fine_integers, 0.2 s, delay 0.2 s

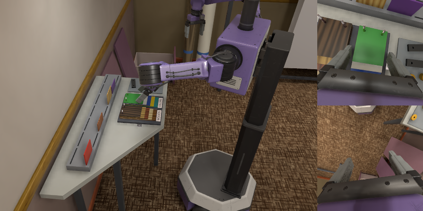R 383 -291 257, 0 0 -100, 62 79 0, 94. L 497 183 59, 55 23 -80, 40 -92 1, 93. Base. Camera -114 1199 935, 34 -70 -63, -89 -45 2
38293,-29139,25728,10250,29693,77,9400,49671,18285,5869,-28128,-5959,-9367,9286,0,0,0

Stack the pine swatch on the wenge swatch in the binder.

38288,-29125,25705,10250,29692,76,9400,51556,19600,8925,-26266,-15592,-10672,9286,23,0,5
